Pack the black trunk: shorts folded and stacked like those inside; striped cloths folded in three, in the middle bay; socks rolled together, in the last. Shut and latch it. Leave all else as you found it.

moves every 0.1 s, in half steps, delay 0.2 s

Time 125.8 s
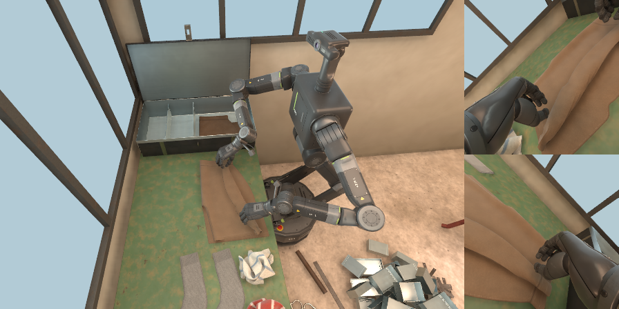C550 R489769452487599495408486463009t516535624i521558625m504560625r488560622l472562609e509711542 L517769381484599501599516493009t515465624i521442625m504440625r487440621l472438609e622717354

R492526465503494490500 L466526527498512486500
R494536475505496491500 L474538526499510489500t499505502m500499500
R498540486503496492500 L484542520499508492500
R502536497 L496538512
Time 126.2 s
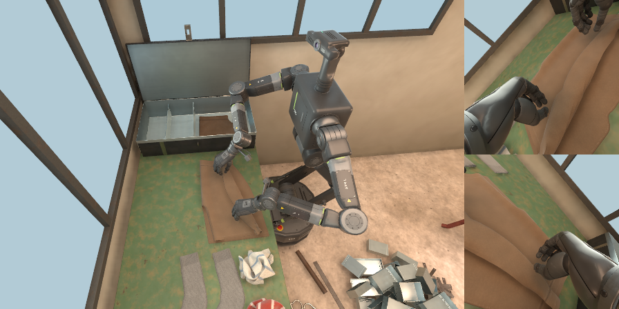C550 R487772444497600498410496456011t515534625i521560625m504560625r488560622l472562609e508710534 L509772386496600500599504485007t515463623i521442625m504441625r487440621l472438609e607718351

R506528502 L504528508
R506516502 L506514505
hold
hold
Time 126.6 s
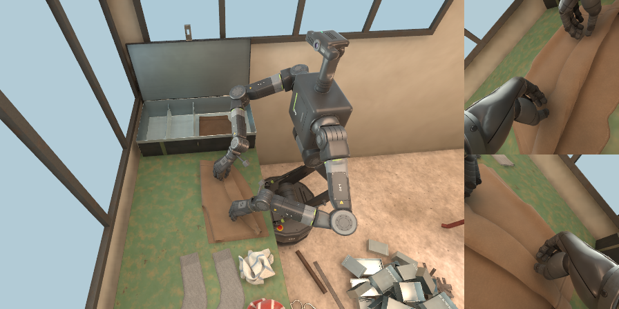C550 R487780442501600500411501455011t515534625i521560625m504560625r488560622l472562609e510714531 L508780389500600500598500481010t515466625i521441625m504440625r487440621l472438609e604725354

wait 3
L503498502
hold
hold
L500496503
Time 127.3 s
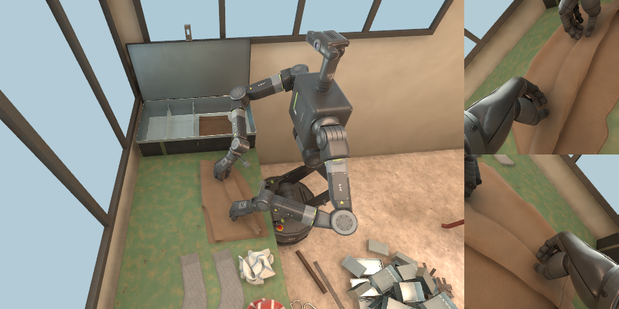C550 R488780442500600500411500455011t515534625i521560625m504560625r488560622l472562609e510715531 L508781389500600500598500482010t515465625i521441625m504440625r487440621l472438609e604725355

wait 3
R506498505 L508498503
R512498507e498496503 L513498506
R521498509e498496503 L519498508
R524498511 L524498511
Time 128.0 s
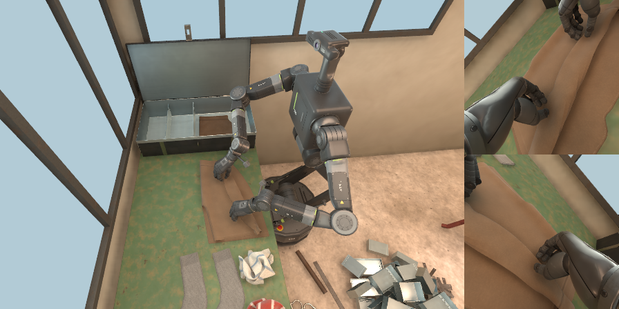C550 R488780442500600500411500455011t515534625i521560625m504560625r488560622l472562609e510715532 L509780389500600500598500482010t515465625i521441625m504440625r487440621l472438609e604725354

R527498511 L527498511
R527498511 L528498512
R528498510 L528498510t500501499
R528498512 L528498510
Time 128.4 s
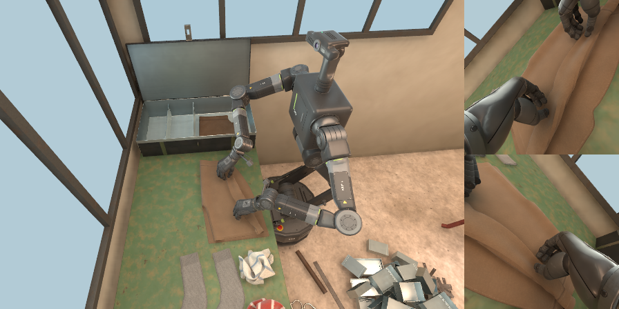C550 R492780444500600500411500455011t515534625i521560625m504560625r488560622l472562609e510715533 L513781391500600500598500482010t515465625i521441625m504440625r487440621l472438609e608723353

R528500512 L527498511t500502500e515476491
R527500511 L527498511e513478493
R527500511 L528498512t500499500i500501500r500504500l500504500
R527498511 L527498511t501494498i500503499m500501499r500505500l500505500
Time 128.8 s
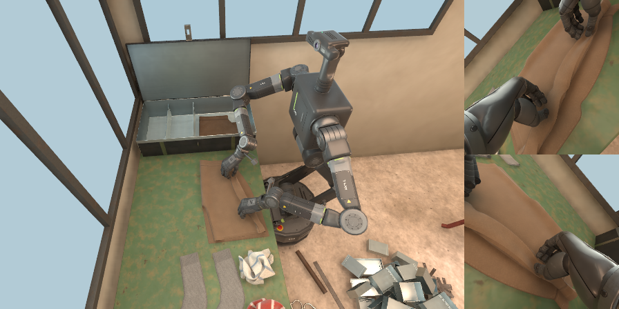C550 R498780446500600500411500455011t515534625i521560625m504560625r488560622l472562609e510716535 L519780392500600500598500482010t515466624i521441625m504440625r487440621l472438609e611719352

R523498510 L523498510t501490497i499505498m500502499
R515498507i500499500 L515498507t501493498r500502500
R506500505 L509500505t501495499
Lt500499500i500501500m500501500
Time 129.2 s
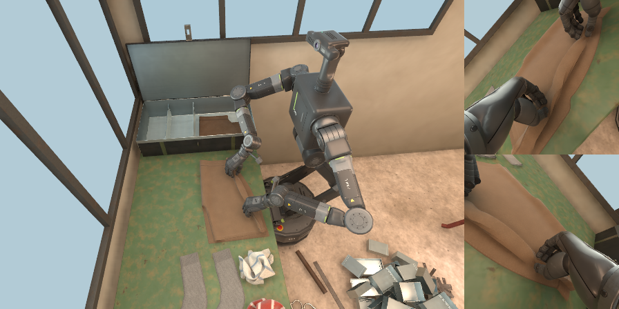C550 R503780448500600500411500455011t515534625i521560626m504560625r488560622l472562609e511717536 L524780394500600500598500481003t515461622i521444624m504441624r487445621l472443609e614716351

Lr500501500
Lt500501500l500501500
Lt500503501i500499501r500501500
R503498502 L502498504t500504502m500500501
R508498503e498494499 L506498505t500504502i501498501
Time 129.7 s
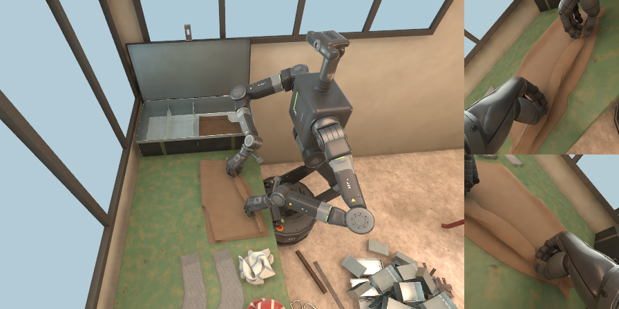C550 R504780448500600500411500455011t515534625i521559626m504560625r488560622l472562609e511717537 L525780395500600500598500481000t516458622i520445624m504442624r487446621l472444609e615715351

R515500507 L512498507r500501500l500501500
R518500509 L519498508m500501500r500502500l500502500
R523500510 L523500510
R523498510 L524500509
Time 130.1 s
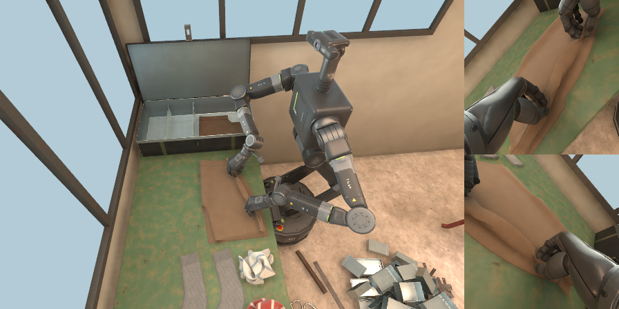C550 R506780449500600500411500455010t515534625i521559626m504560625r488560622l472562609e511717537 L527780395500600500598500481005t516462624i521444625m504442625r487447621l472445609e616715351

R523500510 L523500510t500501500
R523500510 L521500509
R523500510 L523500510t499503501i500497501m500499500r500492500l500494500
R523500510 L524500509i500496501m500499500l500493500
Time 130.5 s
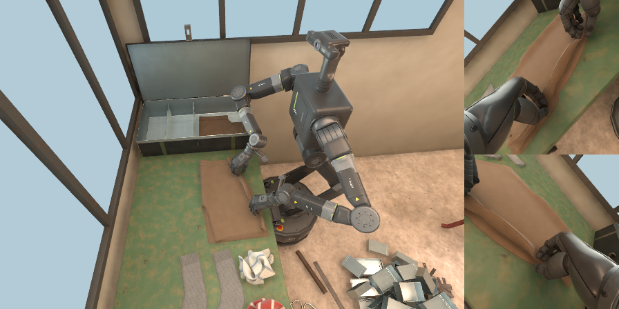C550 R511781450500600500411500455010t515534625i521559626m504560625r488560622l472562609e511718538 L532780397500600500598500481005t516463624i521444625m504442626r487448621l472446609e619713351

R523500510 L524500509t500502500m500499499l500494500
R523500510e498502499 L523500510l500497500
R521500509e500500497 L520500511
R518500507 L515500507i500501500
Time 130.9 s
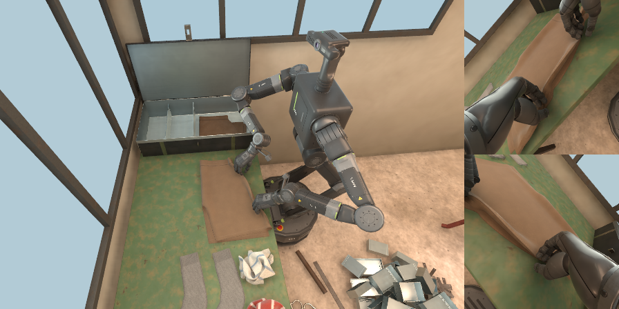C550 R515781452500600500411500455010t515534625i521559626m504560625r488560622l472562609e512720538 L536781399500600500598500481011t515465624i521440626m504440625r487441621l472439609e623712352

R509498505 L509498505
R503500502 Lm500501500
hold
hold
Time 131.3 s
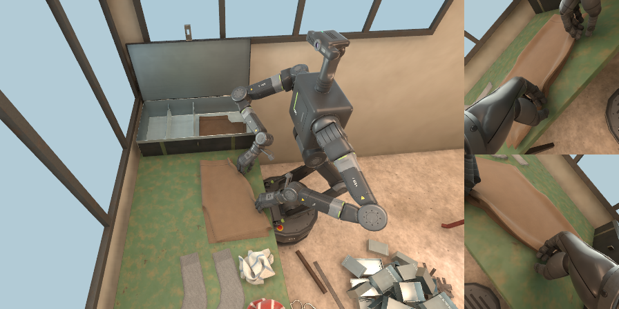C550 R519781453500600500411500455010t515534625i521559626m504560625r488560622l472562609e512720538 L539781400500600500598500481010t515466624i521441626m504440625r487440621l472438609e626712353

hold
hold
L499500502
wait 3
R500482503 L498484503
R500462503 L497466500
R502438501 L496448499
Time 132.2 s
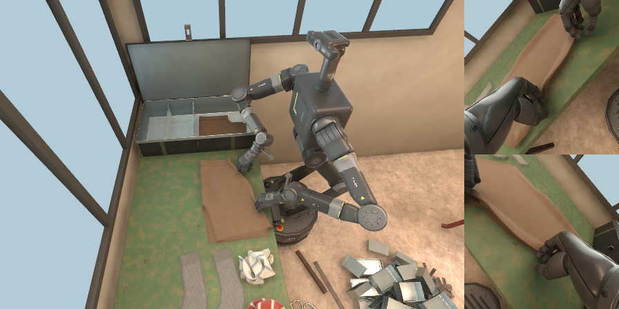C550 R519781453500600500411500455010t515534625i521559626m504560625r488560622l472562609e512720538 L539781400500600500598500481010t515466624i521441626m504441625r487440621l472438609e626712353

R503426500e483462492 L496438499
R508418496498498503500e483458486 L493438499e504482495
R511418493498496506500e487460482 L491444498e506498502
R520420488497496508500e490466474 L485448496e500502500
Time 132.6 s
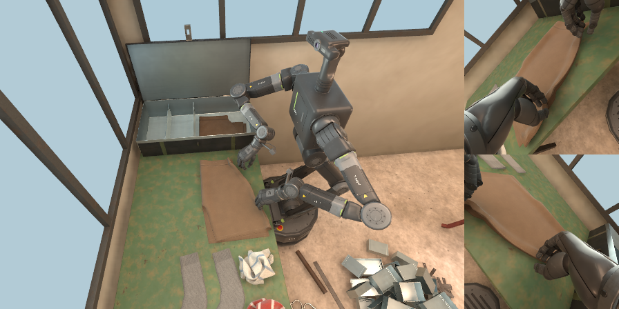C550 R519768453500600500411500455010t515534625i521559626m504560625r488560622l472562609e510715538 L538770399500600500598500481010t515466624i521441626m504441625r487440621l472438609e626706351

R527422483494496511500e493468464 L481450495
R536428480493494512500e494472457 L475450493
R539432480492492514500e495470455 L470446489
R537446483493492512500e498480460 L469450488
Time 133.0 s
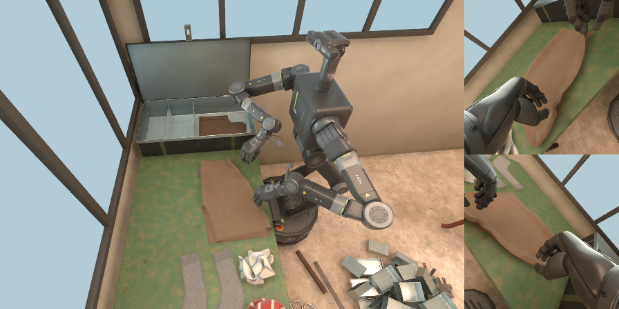C550 R523752450493600496413492452010t515534625i521559626m504560625r488560622l472562609e508708533 L535760398500600500598500481010t515466624i521441626m504441625r487440621l472438609e625705351

R530462488494494511500e501486467 L472460490
R517482495498496506500 L482480496
L493492499
hold
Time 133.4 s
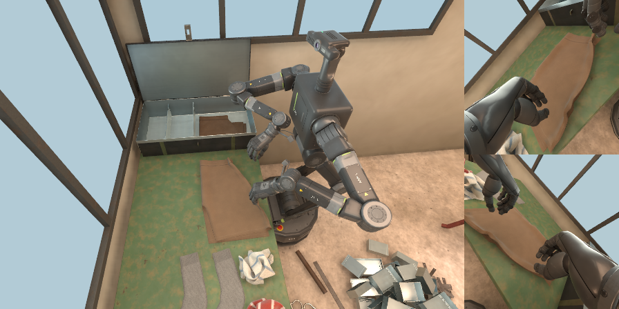C550 R530742446485598491416482448010t515534625i521559626m504560625r488560622l472562609e507703525 L530751395500600500598500481010t515466624i521441626m504441625r487440621l472438609e620701348

L500498503
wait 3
L497498500
L493498492497500500500
L488496480496498502500e505514504
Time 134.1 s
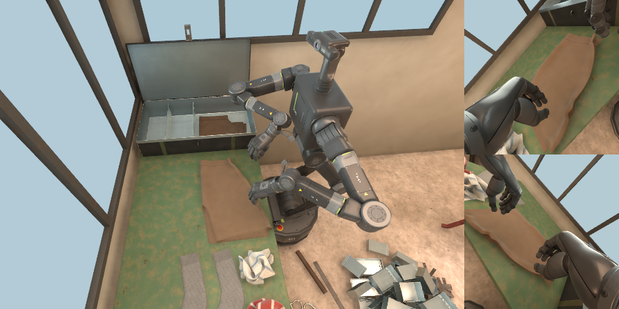C550 R530742446485598491416483448010t515534625i521559626m504560625r488560622l472562609e507703525 L530751395500600500598500481010t515466624i521441626m504441625r487440621l472438609e619701348

L484496469496496502500e505522507
L480496458496494502500e505532509
L476496450493494502500e503534510
L474494443493492502500e501540511
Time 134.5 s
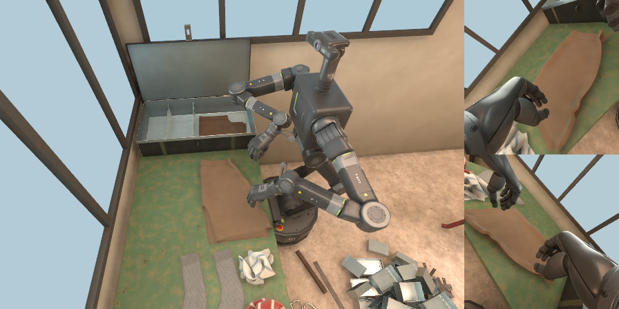C550 R530742446485598491416483448010t515534625i521559626m504560625r488560622l472562609e507703525 L527750390499600498599501483010t515466624i521441626m504441625r487440621l472438609e620703349

L472496442493494502500e497546513
L470496441494496501500e490554515
L470498445e482556516
L466498450e472560519
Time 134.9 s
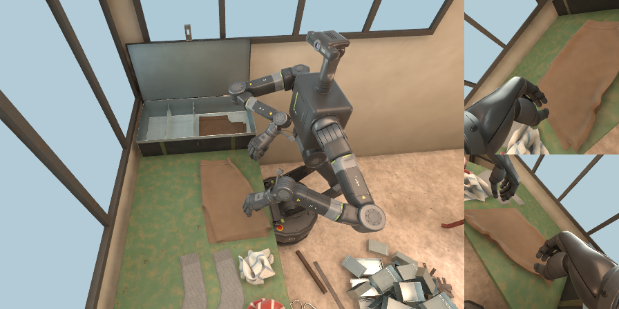C550 R530742446485598491416483448010t515534625i521559626m504560625r488560622l472562609e507703524 L522750378498600493599501487010t515466624i521441626m504441625r487440621l472438609e619711351

L464500459500502500500e464560520
L459500468503506500500e454558522
L458500479504510501500e446554523
L453498488504514501500e437550524
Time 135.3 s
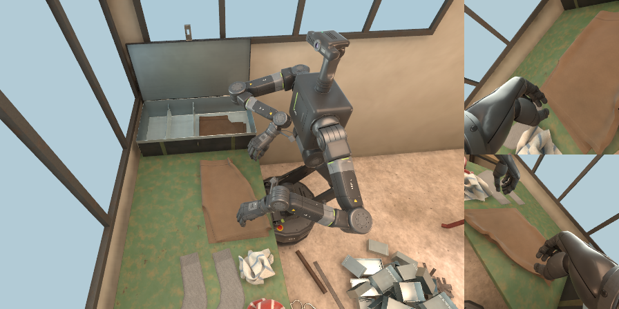C550 R530742446485598491416483448010t515534625i521559626m504560625r488560622l472562609e507703525 L515750368498600493599501487010t515466624i521441626m504441625r487440621l472438609e614722354

L450496499506518502500e432544525
L447490509506522502500e427536524
L445486518506524502500e424528524
L449484523505524504500e426520523
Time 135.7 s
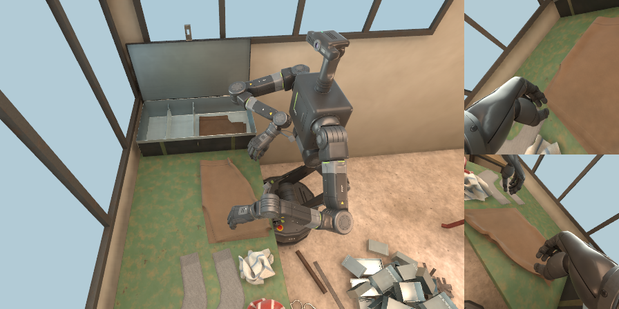C550 R530742446485598491416483448010t515534625i521559626m504560625r488560622l472562609e507703525 L505750366497600498597502476010t515466624i521441626m504441625r487440621l472438609e601732359

L450480527505526504500e429512522
L455478528505524504500e435506520
L459476529503522505500e441502517
R502498501 L466478527501520506500e452500515
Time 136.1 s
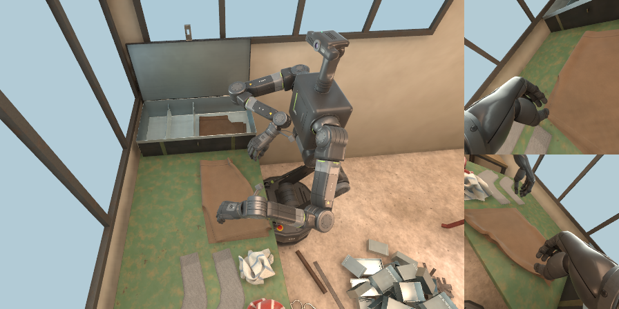C550 R530742446485598491416483448010t515534625i521559626m504560625r488560622l472562609e507703524 L494747371496600502591505459010t515466624i521441626m504441625r487440621l472438609e586737364

L474480523500516503500e460498512
L482482516500512503500e470496509
L490490510500508503500
L495492506
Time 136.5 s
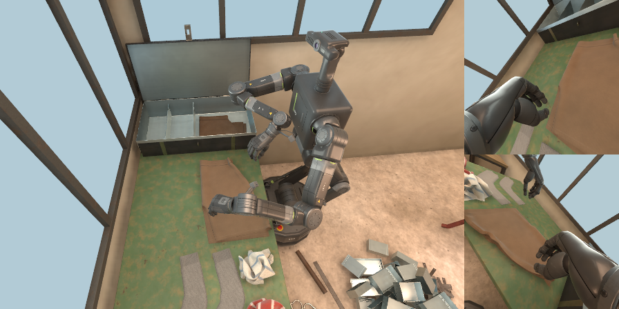C550 R530742446485598491416483448010t515534625i521559626m504560625r488560622l472562609e507703524 L488743375494600504585508448010t515466624i521441626m504441625r487440621l472438609e575736367

L500496503
hold
hold
hold
hold
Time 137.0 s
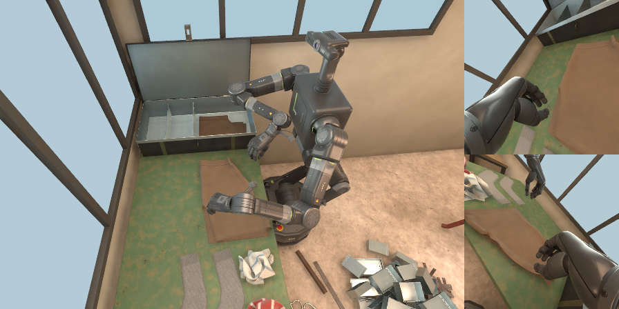C550 R530742446485598491416483448010t515534625i521559626m504560625r488560622l472562609e507703524 L486742376493600505583509446010t515466624i521441626m504441625r487440621l472438609e573736368

hold
L503496502
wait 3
B499499497
B494494487
R502498504 B487487470
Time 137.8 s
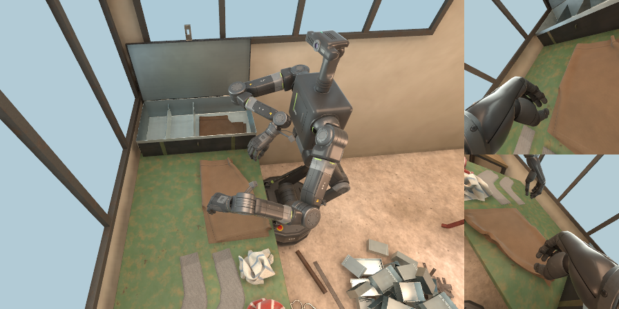C550 R530742446485598491416483448010t515534625i521559626m504560625r488560622l472562609e507703524 L487742376493600505584509446010t515466624i521441626m504441625r487440621l472438609e573736367

B480481453
L507492511 B474476440
B470472433
B469472431
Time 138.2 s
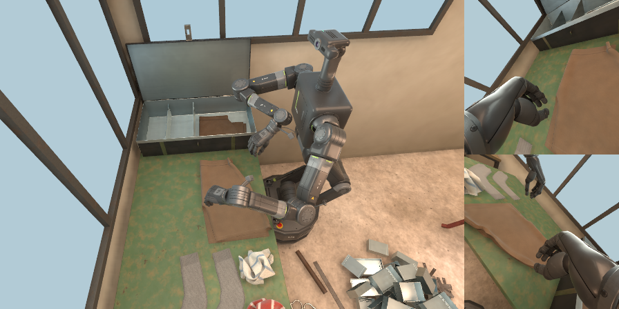C550 R531742456485599493413483454010t515534625i521559626m504560625r488560622l472562610e515703536 L483742389493600506579509440010t515466624i521441626m504441625r487440621l472438609e569736375

B471474435
B476478445
B482483459
B490491477
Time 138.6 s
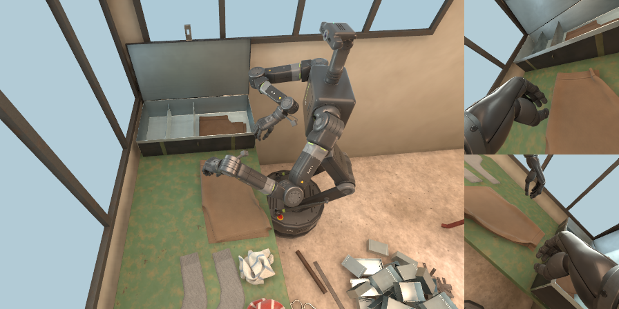C550 R540742482483598495406482472010t515534625i521559626m504560625r488560622l472562609e538703563 L479742426494600506566509425010t515466624i521441626m504441625r487440621l472438609e560736394

hold
hold
hold
hold
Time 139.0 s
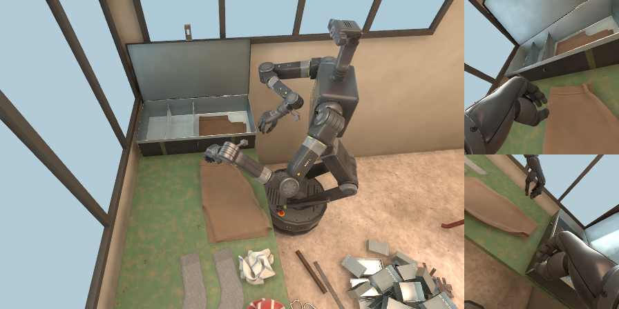C550 R545742491483598496404482479010t515534625i521559626m504560625r488560622l472562609e549703572 L480742441494600507560509420010t515466624i521441626m504441625r487440621l472438609e557736403

hold
hold
hold
hold
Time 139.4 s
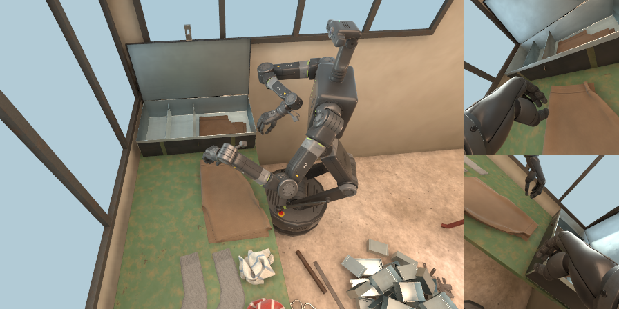C550 R543742491483599497404483479010t515534625i521559626m504560625r488560622l472562609e549703572 L479742440495600507560509421010t515466624i521441626m504441625r487440621l472438609e557736402

hold
L501506511498506499500t500506500i500494499m500494500r500494500l500494500
L504518524498512499500t500512500i500488499m500488500r500490500l500491500
L504532537496520499500t500516500i500484500m500485500r500488500l501487500
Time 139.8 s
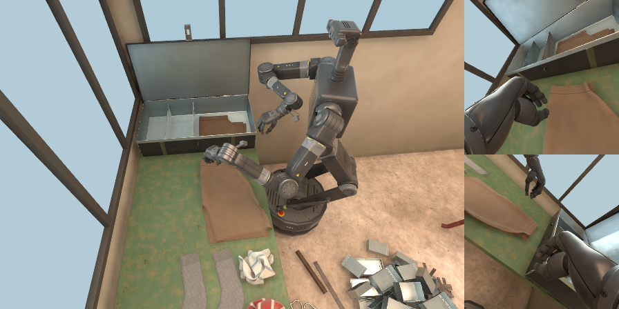C550 R544742491483598497404483479010t515534625i521559626m504560625r488560622l472562609e549703572 L479742440495600507560509421010t515466624i521441626m504441625r487440621l472438609e557736402

L504540544494524498500t500517500i500483500m500484500r500487500l501485500
L504546549494526498500t500515500i500485500m500485500r500483500l500483500
L505548548495526496500
L505548545494526498500t500505500
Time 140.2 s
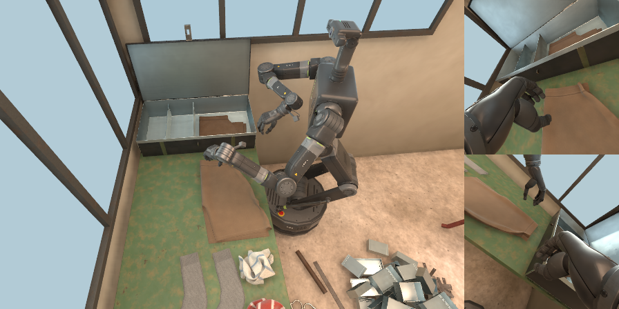C550 R544742491483598497404483479010t515534625i521559626m504560625r488560622l472562609e549703572 L479748446496600505550506414043t515482624i521424625m504424625r487427622l473424610e556738405

L505546545494526498500
L505550548492526497500
L505548548492522497500
L505550548493520499500
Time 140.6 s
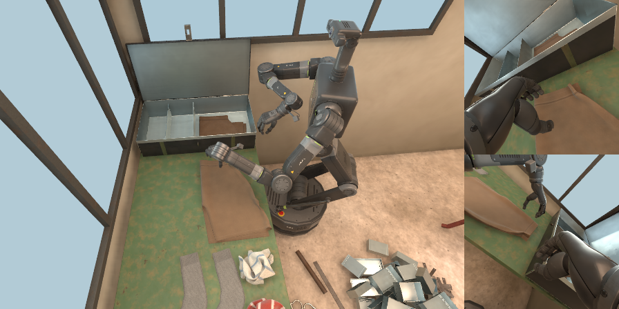C550 R544742491483598497404483479010t515534625i521559626m504560625r488560622l472562609e549703572 L480759455499600501533501406062t515492624i521415625m504415625r487414621l472412610e553739411

L508550545494518501500
L506552538493516499500
L505552529493514499500
L502546517494510501500
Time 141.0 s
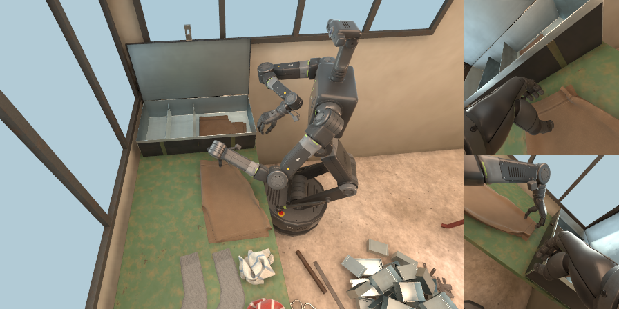C550 R544742491483598497404483479010t515534625i521559626m504560625r488560622l472562609e549703572 L481770464501600496518496402062t515492624i521415625m504415625r487414621l472412610e551741417

L503536510497504500500
L502518504497500500500
L503504502
hold
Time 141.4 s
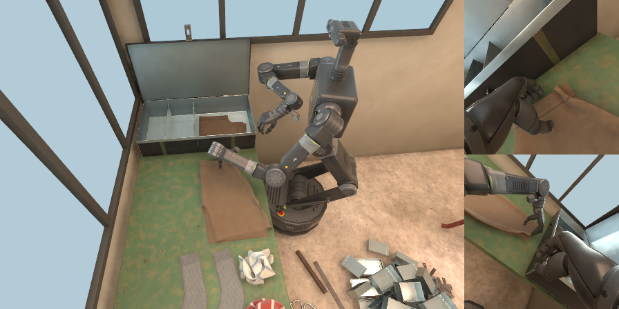C550 R544742491483598497404483479010t515534625i521559626m504560625r488560622l472562609e549703572 L481780468501600492511492401062t515492624i521415625m504415625r487414621l472412610e550743421

hold
L502500501
L502504501
L502508501
L502508501
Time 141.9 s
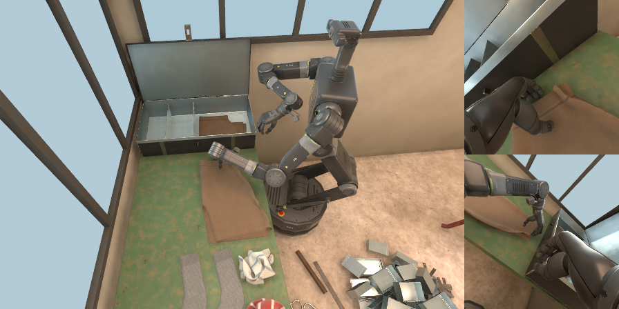C550 R544742491483598497404483479010t515534625i521559626m504560625r488560622l472562609e549703572 L481781468501600491512491401062t515492624i521415625m504415625r487414621l472412610e550743421

L502506501
L503506500
hold
L503506500m500499501
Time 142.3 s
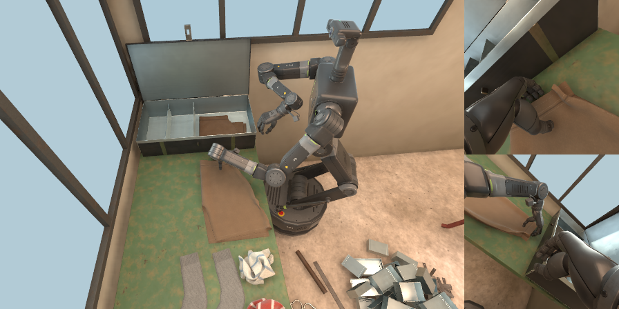C550 R544742491483598497404483479010t515534625i521559626m504560625r488560622l472562609e549703572 L481782468501600492512492401062t515492624i522415625m504415625r487414621l472412610e551743421

Li499499501
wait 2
L503506500498500499500t500494500i500504500m500505500r500505500l500503500
L503506500500500500500
L501506498500500500500t500495500m500505500r500505500l500503499
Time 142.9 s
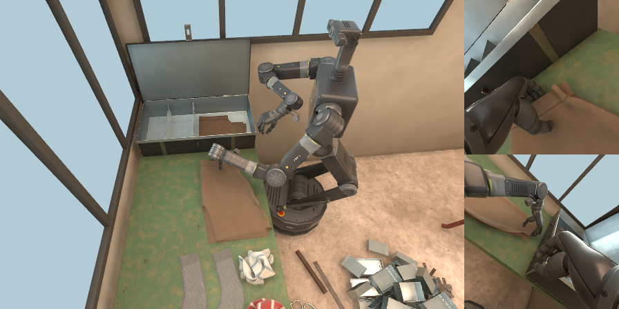C550 R544742491483598497404483479010t515534625i521559626m504560625r488560622l472562609e549703572 L481782468501600493512493401062t515492624i521415626m504415625r487414621l472412610e551743421

L502506497500500500500t500496500i500504500m500505500r500505500l500503499
L504506495t500496500i499505500m500505500r500505500l500504500
L505504494t500496500m500505500r500505500l500506500
L503504492t500496500m500505500r500505500l500506500
